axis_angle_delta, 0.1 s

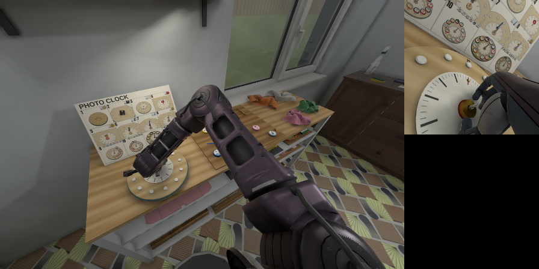R 522 -45 33, 3 -2 -100, 93 -37 4, 19, tips 13 17 91, 14 61 92, 6 36 60, -8 35 53, -18 33 48. Base. Camera 124 -43 555, 64 -37 -67, -50 -87 0

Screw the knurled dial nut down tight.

position: 0.0 -0.1 0.0; rotation: 0.03 0.00 1.00 11.6; gripper: 1.9; thumb: 0.0 0.1 0.0; index: 0.0 -0.1 0.0; middle: 0.0 0.0 0.2; ring: 0.0 0.0 0.1; little: 0.0 0.0 0.0
base: 0.0 0.0 0.0
